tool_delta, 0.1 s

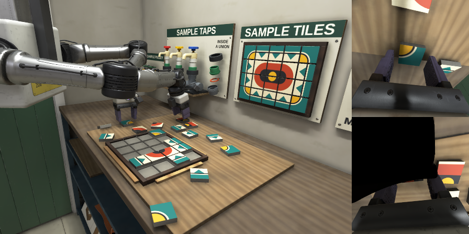R 32 299 940, 22 96 17, 61 0 -79, 60. L -214 303 885, 0 100 0, -82 0 -58, 60. Base. Camera 352, 1 32 95, 100 -2 0

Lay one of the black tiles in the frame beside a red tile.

R503501505499500501500 L500500500 B500500500
